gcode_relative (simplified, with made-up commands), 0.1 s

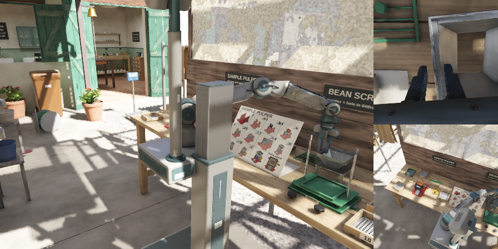R -345 -575 117, 0 -1 -100, -99 -11 0, 24. Base. Camera -954 702 652, 78 -54 -31, -57 -82 0

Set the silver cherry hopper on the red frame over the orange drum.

G91 G1 X-0.4 Y-0.1 Z-0.3 A0.0 B0.0 C0.0 S0.1
